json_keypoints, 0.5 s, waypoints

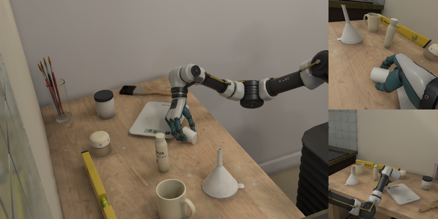R 524 -347 34, -22 37 -90, 86 50 0, 47, tips 15 14 125, 24 75 126, 6 77 126, -10 40 66, -21 39 59. Camera 1012 818 920, -28 -81 -52, -92 37 -8
{"arm": {"points": [550.7, -391.9, 141.8, 495.3, -363.9, 33.7, 553.6, -330.0, 33.6], "thumb": [15.3, 13.7, 124.9], "index": [23.8, 74.8, 125.6], "middle": [6.2, 77.3, 125.8], "ring": [-9.8, 40.3, 66.0], "little": [-21.0, 38.9, 59.2]}}

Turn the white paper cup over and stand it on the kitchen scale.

{"arm": {"points": [546.3, -389.9, 167.2, 497.8, -367.7, 55.2, 552.8, -337.3, 55.1], "thumb": [15.3, 17.3, 124.0], "index": [23.8, 74.3, 125.6], "middle": [6.2, 75.2, 124.9], "ring": [-9.8, 40.3, 64.5], "little": [-21.0, 38.9, 58.2]}}
